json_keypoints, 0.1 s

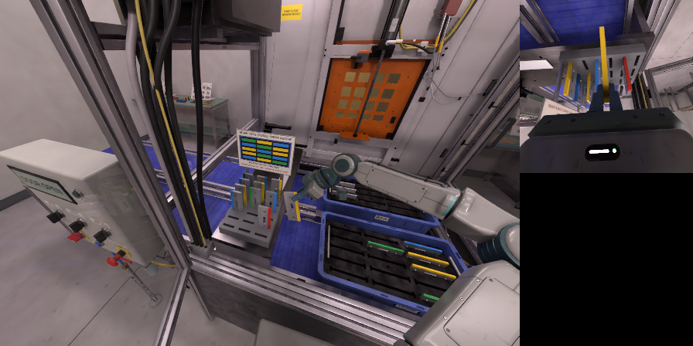R 520 179 1151, 4 61 -79, -100 6 -1, 9. Base. Head 16 35. Camera 8 174 1616, 78 23 -58, 28 -96 0
{"arm": {"points": [514.5, 105.5, 1246.2, 534.3, 177.7, 1151.3, 505.3, 179.5, 1151.1]}, "base": [0.0, 0.0, 0.000], "head": [0.280, 0.619]}

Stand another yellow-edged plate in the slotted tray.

{"arm": {"points": [538.1, 62.8, 1235.2, 552.4, 116.6, 1128.4, 532.4, 117.8, 1128.2]}, "head": [0.279, 0.619]}
